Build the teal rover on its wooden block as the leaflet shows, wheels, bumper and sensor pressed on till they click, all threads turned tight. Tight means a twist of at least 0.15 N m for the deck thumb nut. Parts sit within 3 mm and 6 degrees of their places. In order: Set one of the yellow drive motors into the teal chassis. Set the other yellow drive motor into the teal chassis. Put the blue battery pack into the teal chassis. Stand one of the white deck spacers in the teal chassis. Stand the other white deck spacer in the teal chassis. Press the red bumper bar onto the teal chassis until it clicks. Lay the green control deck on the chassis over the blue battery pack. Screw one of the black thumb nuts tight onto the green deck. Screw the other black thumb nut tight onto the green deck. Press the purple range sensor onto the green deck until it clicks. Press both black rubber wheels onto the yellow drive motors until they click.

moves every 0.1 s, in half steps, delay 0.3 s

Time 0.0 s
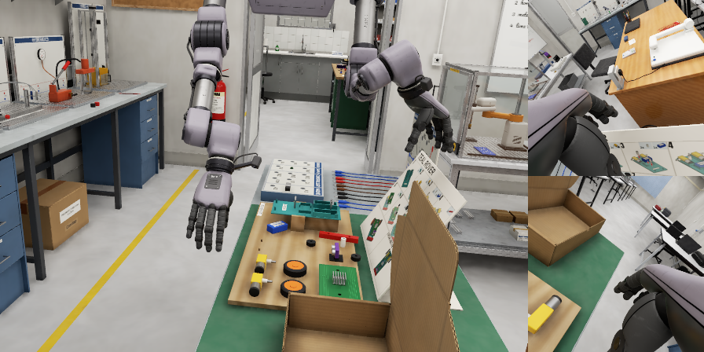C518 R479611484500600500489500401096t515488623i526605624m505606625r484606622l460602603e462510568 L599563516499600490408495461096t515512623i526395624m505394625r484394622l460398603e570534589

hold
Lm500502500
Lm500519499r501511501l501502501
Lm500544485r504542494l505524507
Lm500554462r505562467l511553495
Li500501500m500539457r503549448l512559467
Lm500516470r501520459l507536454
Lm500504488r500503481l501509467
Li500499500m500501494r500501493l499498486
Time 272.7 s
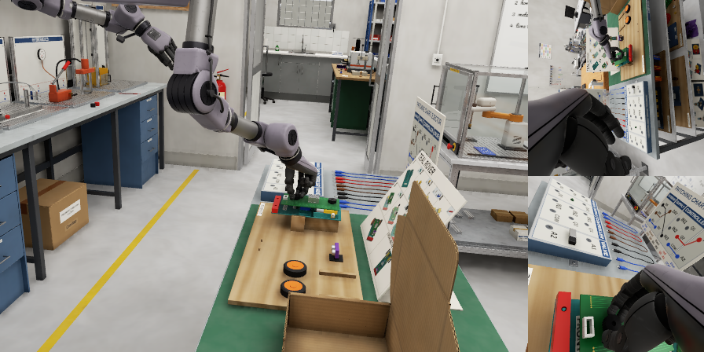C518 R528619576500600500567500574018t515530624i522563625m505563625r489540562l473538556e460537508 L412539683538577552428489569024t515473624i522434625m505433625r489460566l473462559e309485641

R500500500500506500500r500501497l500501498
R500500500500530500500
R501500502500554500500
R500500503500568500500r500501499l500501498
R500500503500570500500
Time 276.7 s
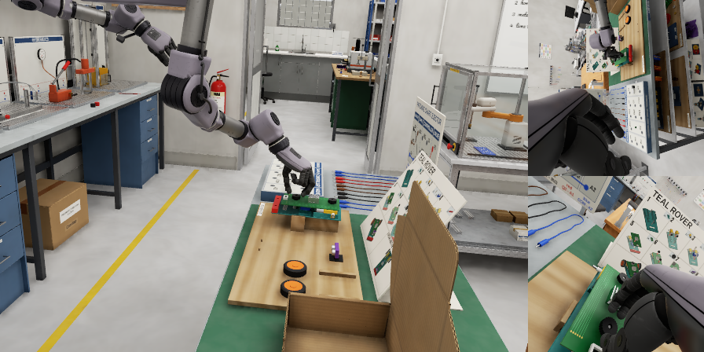C518 R529617577500600499600500498028t515525624i522568625m505568626r489540566l473538559e452539522 L412539683538577552428489569024t515473624i522434625m505433625r489460566l473462559e309485641

R502502499503412500500
R500506500503430500500
R500512500503450500500
R500512500503472500500
hold
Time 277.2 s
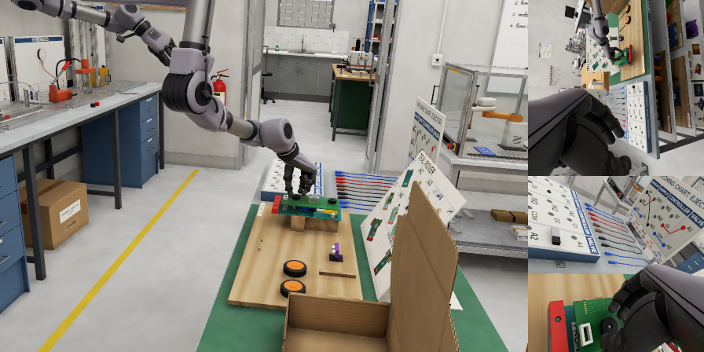C518 R529617577500600499574500567028t515525624i522568625m505568626r489540566l473538559e457537510 L412539683538577552428489569024t515473624i522434625m505433625r489460566l473462559e309485641

R500502500500498500500
Ri500501500m500498499
Rt500504500i500498500m500495499
R499502498t500507500i499494501m500495500
Rt500504500i499491500m500496500
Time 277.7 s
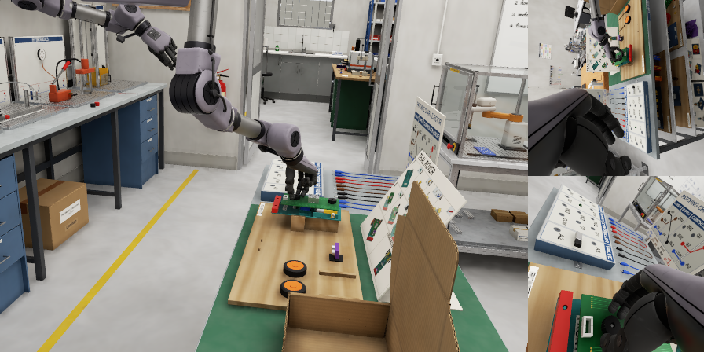C518 R529619577501600500561499579028t515525624i522568625m505568625r489540566l473538559e461537507 L412539683538577552428489569024t515473624i522434625m505433625r489460566l473462559e309485641

Rt500498500i500496500m500496500
Rt500503499m500499499
Rt501511498i500497499m500497499r500500499l500500499
Rt502518496i500494498m500495498r500500497l500500497
Rt502519494i499492497m500493497
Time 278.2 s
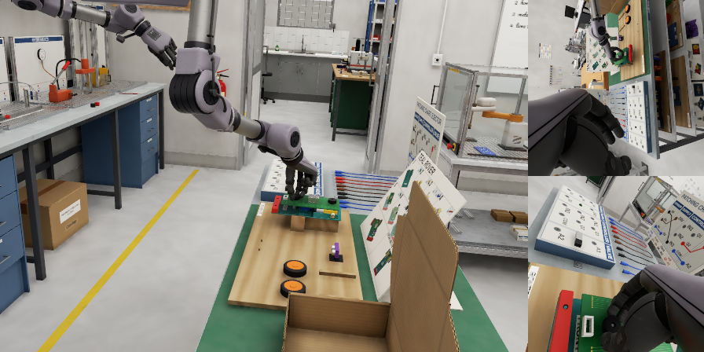C518 R529619577501600500561499579021t515526624i522563625m505563625r489540566l473538559e461537507 L412539683538576552428489569024t515473624i522434625m505433625r489460566l473462559e309485641

Ri499491497m500492497r500500497l500500498
Rt502517495r500500497l500500498
Rl500500498
Rm500492497r500500497l500500498
hold
Rr500501497l500501498
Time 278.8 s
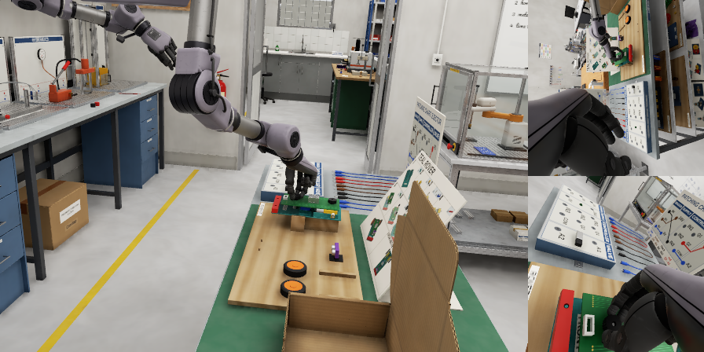C518 R528619576500600500561500579018t515530624i522563625m505563625r489540561l473538555e461537507 L412539683538577552428489569024t515473624i522434625m505433625r489460566l473462559e309485641

hold
R503498500
Rr500501499l500501498
hold
R501498502
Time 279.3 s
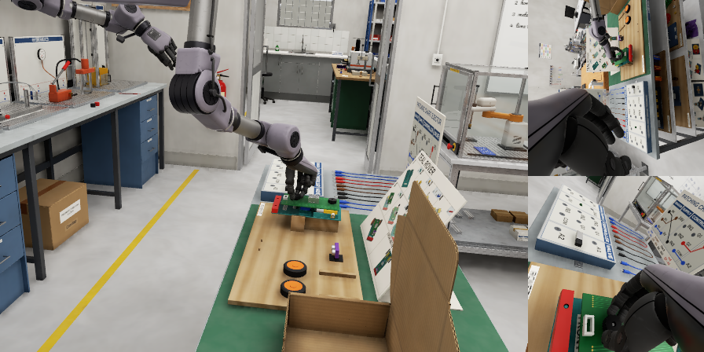C518 R528619577500600500561500579018t515529624i522562625m505562625r488541557l473539553e461537507 L412539683538577552428489569024t515473624i522434625m505433625r489460566l473462559e309485641

Rr500501499l500501500
R501498502500512500500t502524492i499488497m500489496
R501498502498538501500t503528489i499486495m500487494
R501498502498560501500t503529489
R501500502500570500500i499486495m500486494
R501500502502572499500
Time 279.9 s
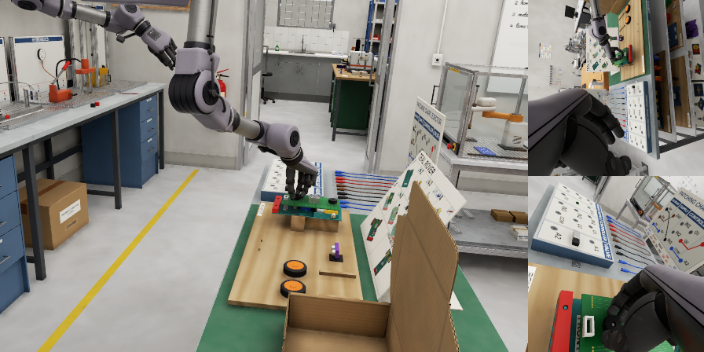C518 R529619577500600500570500571017t514530624i522562625m505562625r488543556l472540551e459537508 L412539683538577552428489569024t515473624i522434625m505433625r489460566l473462559e309485641

R500498500500572500500t505529489
R500498500499572498500
R500500500499572498500
R500500500500572500500
R502500499498572501500
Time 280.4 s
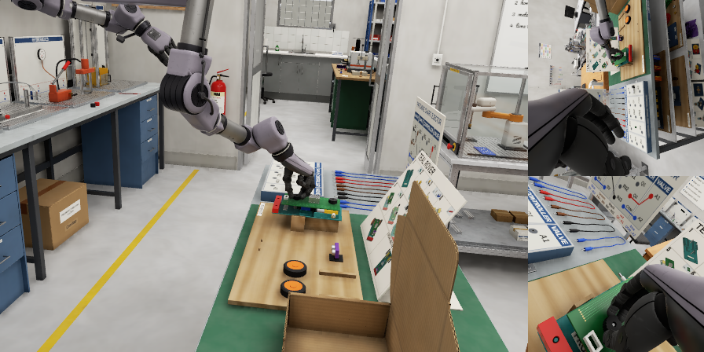C518 R529619577500600500599500515017t514530624i522562625m505563625r488543556l472540551e453539518 L412539683538576552428489569024t515473624i522434625m505433625r489460566l473462559e309485641

R500500500498572501500
R500498500498572501500
R500498500498572501500
R502500499498572501500
R502500499498572501500
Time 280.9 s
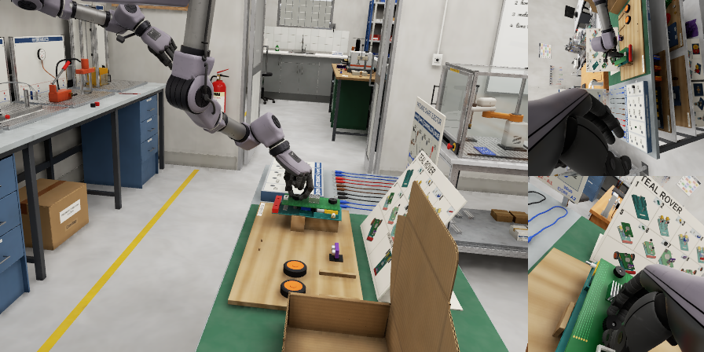C518 R529619577500600501588500453017t514530624i522562625m505563625r488543556l472540551e456540533 L412539683538576552428489569024t515473624i522434625m505433625r489460566l473462559e309485641

R500498500498572501500
R500498500498572501500
R500498500498572501500
R502498499501572502500
R502498499501572502500
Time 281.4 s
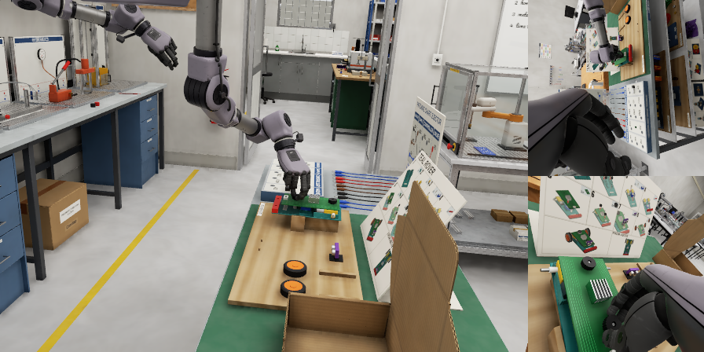C518 R529619577501600500542500409017t514530624i522562625m505563625r488543556l472540551e466540546 L412539683538576552428489569024t515473624i522434625m505433625r489460566l473462559e309485641

R500498500500572503500
R500498500500572503500
R500498500500562503500t503517494i499491497m500491496
R500496500501534502500t500503499i500498499m500498499
R500494503501502502500t500499500i500501500m500501500
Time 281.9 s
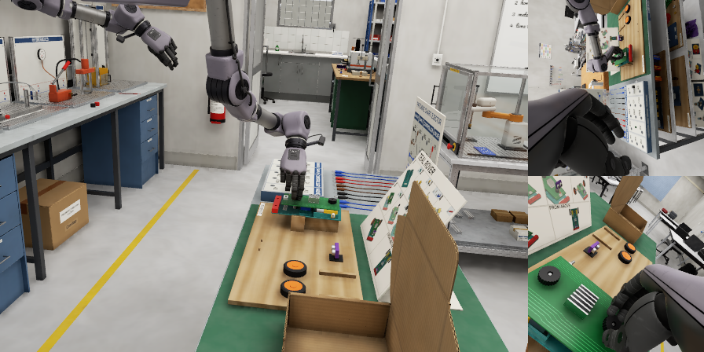C518 R529619576501600500479500402017t514530624i522562625m505563625r488543556l472540551e479538553 L412539683538576552428489569024t515473624i522434625m505433625r489460566l473462559e309485641

R498488501501480502500
R500486503501456502500t500500499m500501500
R498492501500424500500t500499500i500500499
R496498501500400500500t500496500i500504500m500504500r500499503l500499502
R497498500500390500500i500505500r500498506l501498505
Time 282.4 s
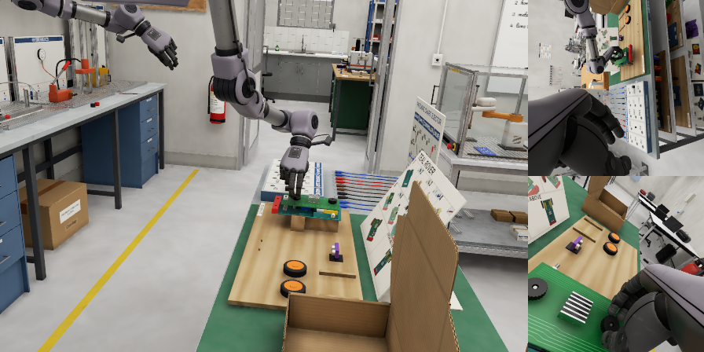C518 R530617576500600501480501402020t514529624i522564626m505564626r488543556l472540551e478538552 L412539683538576552428489569024t515473624i522434625m505433625r489460566l473462559e309485641

R499498498499386498500r500497506l501498506
R497500500499386498500t501499500r500499506l500499505
R497502500502388499500r500500504
R499500498502388499500r500500503l500500502
R499500498502388499500
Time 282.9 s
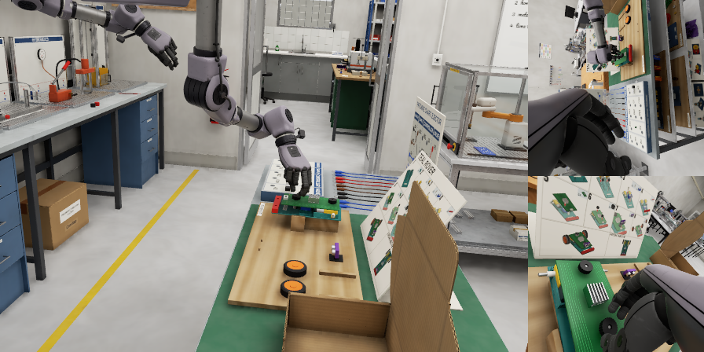C518 R529616577499600500568500427028t514525624i522568625m505568626r489540563l473538557e460540540 L412539683538577552428489569024t515473624i522434625m505433625r489460566l473462559e309485641

R496502498502386499500r500500501
R499502498502388499500
R499500498503394500500
R500498500503402500500
R500500497503408500500
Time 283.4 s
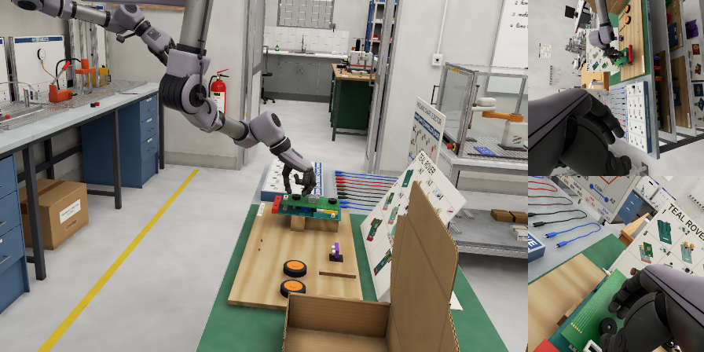C518 R529616577499600499600501508028t515525624i522568625m505568626r489540566l473538559e452539522 L412539683538577552428489569024t515473624i522434625m505433625r489460566l473462559e309485641

R500502497503410500500
R502502499503406500500
R500502500501404502500
R500504500501410502500
R500508500502432503500
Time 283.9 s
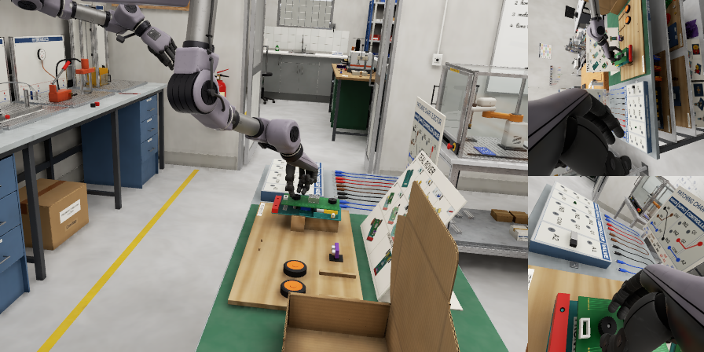C518 R529617576500600499551501586028t515525624i522568625m505568626r489540566l473538559e464536504 L412539683538577552428489569024t515473624i522434625m505433625r489460566l473462559e309485641

R500512500502460503500
R498508501501482502500
hold
R500500500
Rt500502500i500498500m500497500
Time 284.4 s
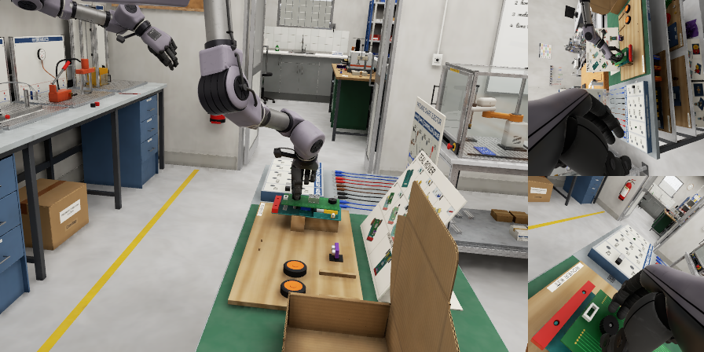C518 R529619576501600500502500600028t515525624i522568625m505568626r489540566l473538559e478535502 L412539683538576552428489569024t515473624i522434625m505433625r489460566l473462559e309485641

R500502500t500506500i499494500m500494500
Rt500509500i500495500
Rt500499500i500495500m500494500
Rt500502499i500498499m500498499
Rt501514496i499494498m500494497r500500498l500500499
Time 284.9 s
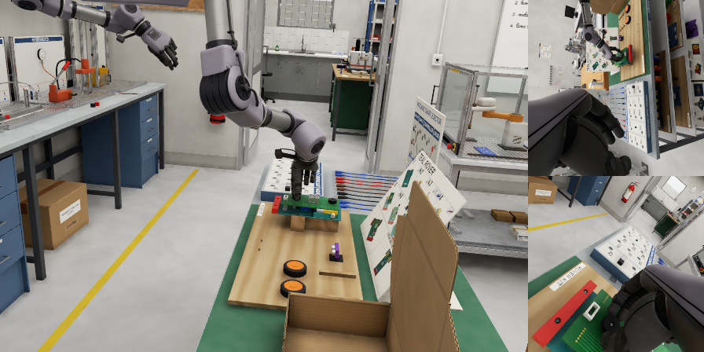C518 R529619576500600500502500600021t515528625i522564625m505564626r489540566l473538559e478535502 L412539683538577552428489569024t515473624i522434625m505433625r489460566l473462559e309485641

Rt503525492i499490497m500490495r500500497l500500497
Rt503529489i499487496m500487494r500500497
Rr500500497l500500498
Ri499486495m500487494r500500497l500500498
Rr500500497l500500498
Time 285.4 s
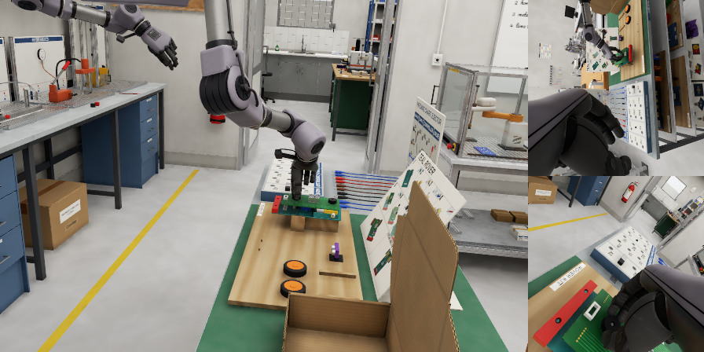C518 R529619576500600500502500600018t515530624i522563625m505562625r489540564l473538557e478535502 L412539683538577552428489569024t515473624i522434625m505433625r489460566l473462559e309485641

Rr500500497l500500498
hold
R501500502500508500500r500501498l500501498
R501500502500526500500
R501500502500542500500
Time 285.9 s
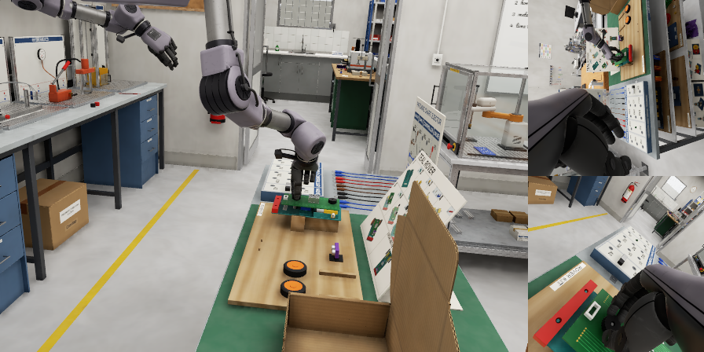C518 R529619576500600500502500600017t514530624i522562625m505562625r489540559l473538554e478535502 L412539683538577552428489569024t515473624i522434625m505433625r489460566l473462559e309485641

R501500502500548500500t504527490r500501499l500501498
R500498503500540500500
R500498503500524500500
Rr500501499l500501500
hold
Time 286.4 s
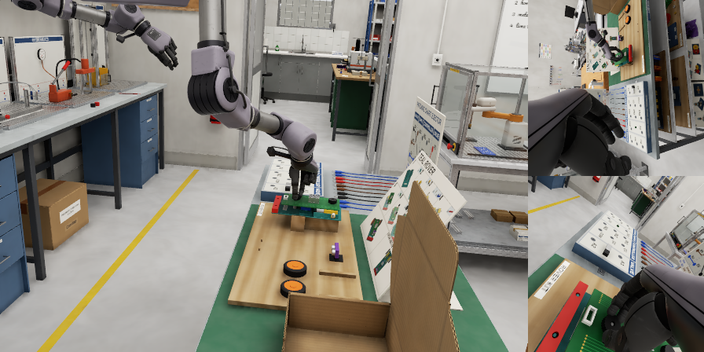C518 R529619576499600500533500594017t514530624i522562625m505562625r488542557l472540551e470536503 L412539683538577552428489569024t515473624i522434625m505433625r489460566l473462559e309485641

hold
R501500502500528500500
R501500502500556500500
R498500501500570500500
R498500501499570498500
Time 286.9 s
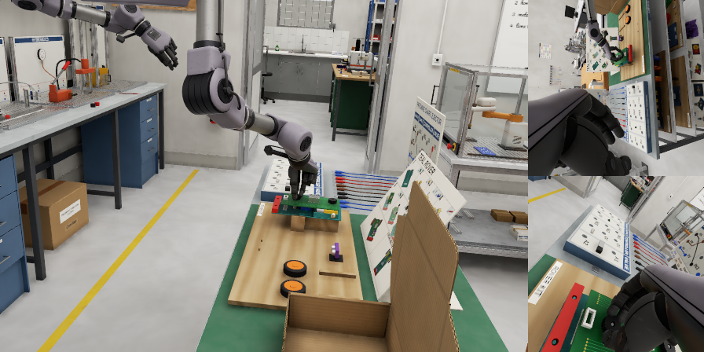C518 R529619576499600500543500590017t514530624i522562625m505562625r488543556l472540551e467536504 L412539683538577552428489569024t515473624i522434625m505433625r489460566l473462559e309485641

R498500501499572498500
R500500503499572498500
R500500503499570498500
R500500503499572498500
R500500503500572500500
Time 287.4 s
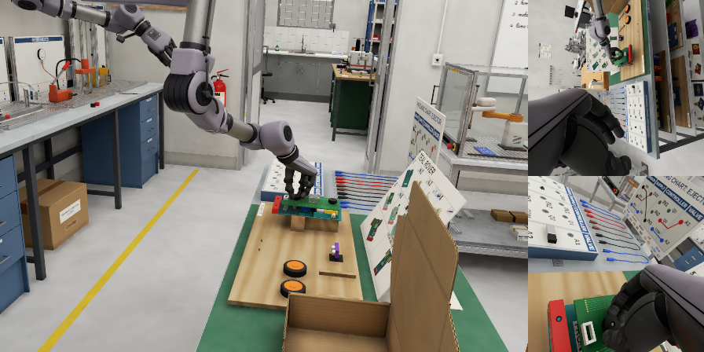C518 R529619576499600500588501548017t514530624i522562625m505562625r488543556l472540551e456538512 L412539683538577552428489569024t515473624i522434625m505433625r489460566l473462559e309485641

R501500502500572500500t506527489
R501500502500572500500
R501500502499572498500
R501500502497572500500
R501498502498566501500
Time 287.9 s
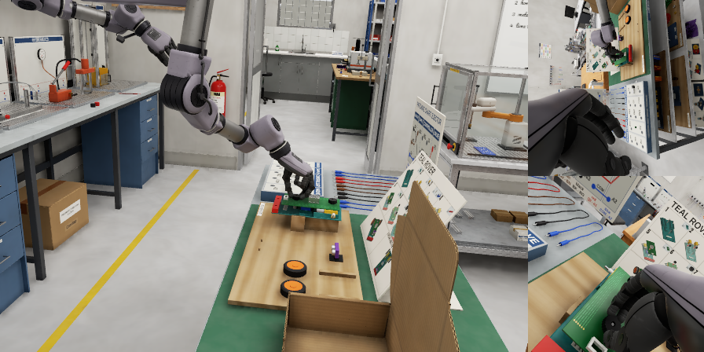C518 R529619577500600501599500487017t513530624i522562625m505562625r488543556l472540551e453539524 L412539683538576552428489569024t515473624i522434625m505433625r489460566l473462559e309485641

R501498502498542501500
R501498502498518501500t508527490m500486494
hold
hold
R501500502500516500500
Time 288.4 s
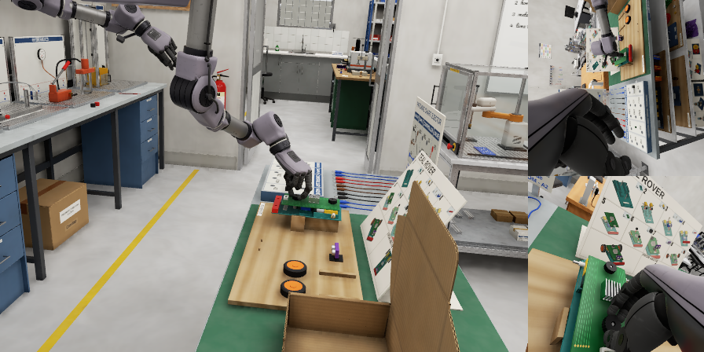C518 R529619577500600500584500445017t513530624i522562625m505563625r488543556l472540551e457540535 L412539683538577552428489569024t515473624i522434625m505433625r489460566l473462559e309485641

R501500502500532500500
R501498502500540500500
R501498502500538500500
R501498502500524500500
hold
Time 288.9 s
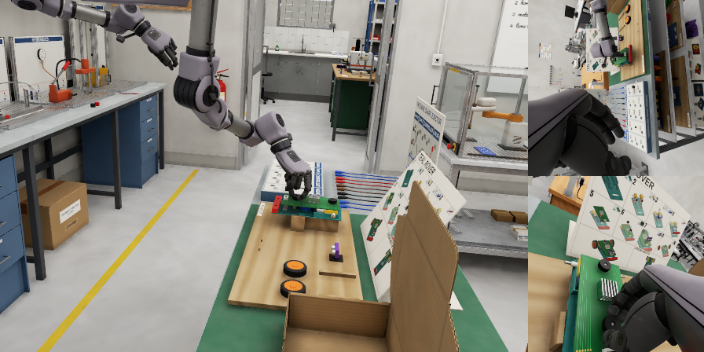C518 R529619576500600500573500432017t514530624i522562625m505562625r488543556l472540551e459540538 L412539683538577552428489569024t515473624i522434625m505433625r489460566l473462559e309485641

hold
R500500500500490500500
R500500500500480500500t507521493i499490496m500489495
R501498502500480500500t502507498i500496499m500496499
R501498502500486500500t499500500i500501500m500501500
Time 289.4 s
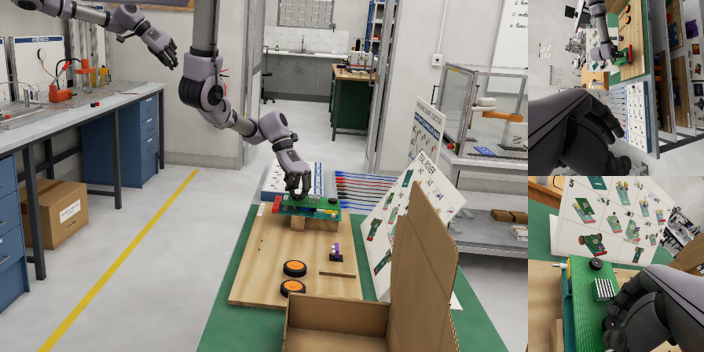C518 R529619576500600500566500425017t513530624i522562625m505562625r488543556l472540551e461540540 L412539683538577552428489569024t515473624i522434625m505433625r489460566l473462559e309485641

R501496502t499500500
R498494501t499500500m500501500
Rt500500499i500501500
Rt500497500i500503500m500502500
R500500500t500496500i500504500m500504499
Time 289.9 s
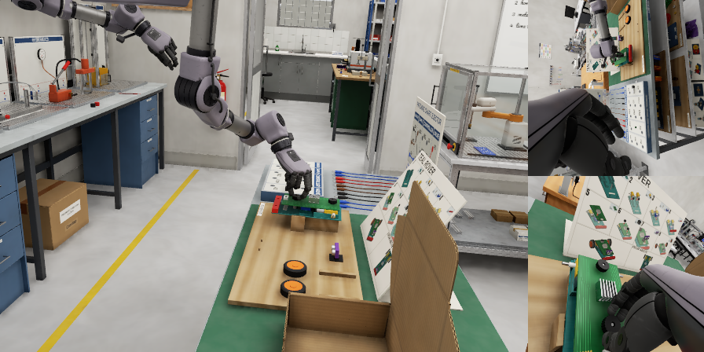C518 R529618577500600500575500434021t513528624i522564625m505565626r488543556l472540551e458540538 L412539683538577552428489569024t515473624i522434625m505433625r489460566l473462559e309485641

hold
Rt501499500i500501500r500499503l500499503
R500504497500498500500r500499505l501498505
R499506496500496500500t501500500r500499505l501498506
R499500496500486500500r500499505
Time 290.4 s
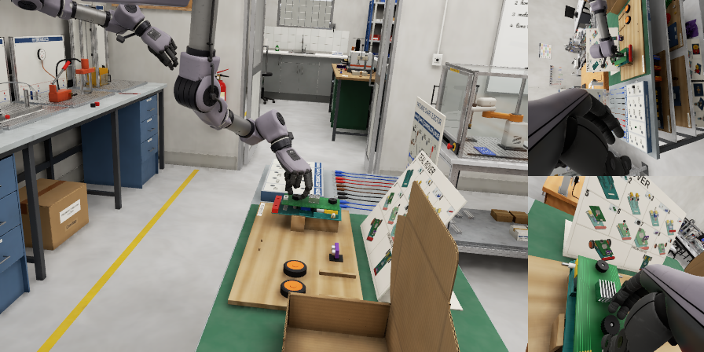C518 R529618577500600500575500434029t513525624i522568625m505569625r488542557l472540552e458540538 L412539683538577552428489569024t515473624i522434625m505433625r489460566l473462559e309485641

R499490498500472500500t501500500r500499505l500499503
R500496500500474500500r500499504
R500510500500486500500
R500512500l500500501
hold
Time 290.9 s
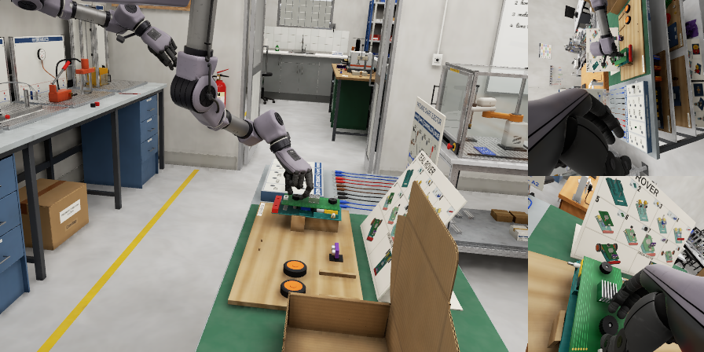C518 R529618576500600500584500446029t515525624i522568625m505569625r489540565l473537559e456540534 L412539683538577552428489569024t515473624i522434625m505433625r489460566l473462559e309485641

hold
Rt500499501i500499500m500499500
Rt500503500i500496500m500496500
Rt500506500i500495500m500493500
R500502500t500506500i500495500m500495500
Rt500499500i500499500m500495500
Rt500502500i500498500m500499500
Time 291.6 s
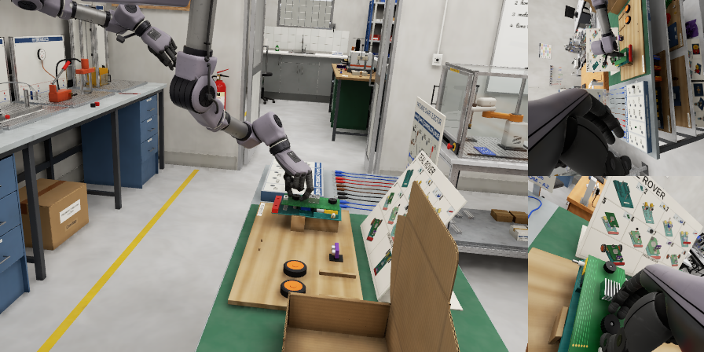C518 R529619576500600500585500448024t515527624i522565625m505566625r489540566l473537560e456540534 L412539683538577552428489569024t515473624i522434625m505433625r489460566l473462559e309485641

Rt501514496i499493498m500495498r500500499l500500498
Rt502525492i499488496m500491496r500500497
R500500500t503525491i499488496m500490495l500500497
Ri499487496m500489496r500500497
Rt503524492r500500497l500500498
Rl500500498
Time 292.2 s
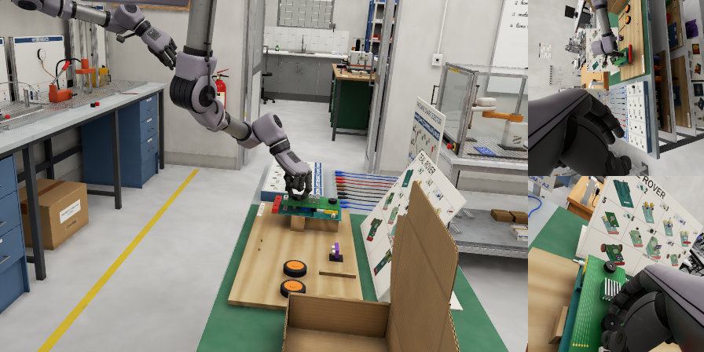C518 R529620576500600500585500447018t515529624i522563625m505561625r489540564l473537558e456540534 L412539683538577552428489569024t515473624i522434625m505433625r489460566l473462559e309485641

Rm500490495r500500497l500500498
hold
R500500500500520500500r500501497l500501498
R500500500500548500500
R500500500500564500500
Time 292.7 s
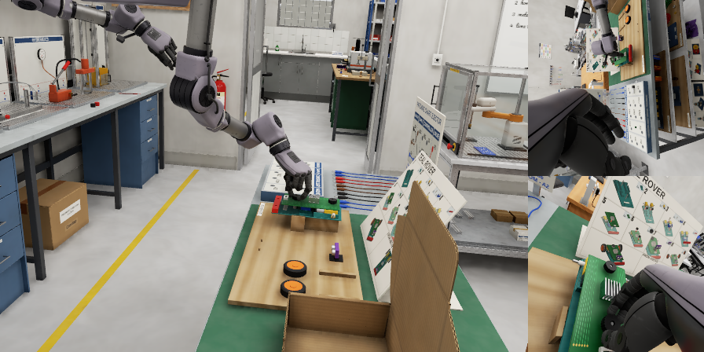C518 R529620576500600500585500447018t515529624i522563625m505561625r489540559l473537554e456540534 L412539683538577552428489569024t515473624i522434625m505433625r489460566l473462559e309485641

R500500500498566501500t505527490i499487495m500488495r500501499l500501498
R499500498498546501500t508528489i499486495m500487494
Rr500501499l500501499
Rt511528490r500501499l500501499
hold
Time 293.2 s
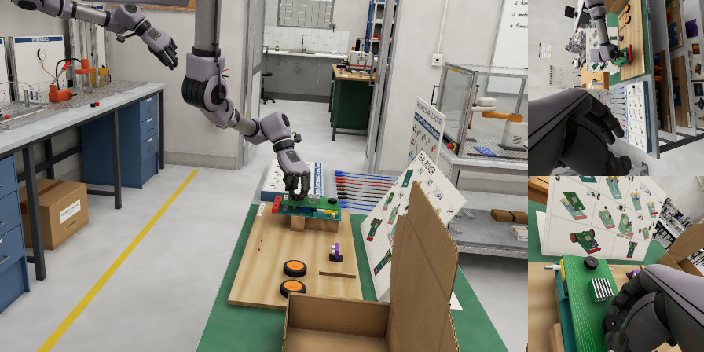C518 R529620576500600500554500416017t510530624i522562625m505562625r488542557l473539552e462540542 L412539683538576552428489569024t515473624i522434625m505433625r489460566l473462559e309485641

hold
R499500498500492500500
R499500498500482500500t510525491i499489496m500489495
R499500498500480500500t504511497i500495498m500495498
R500500500501484502500t499500500i500499500m500501500
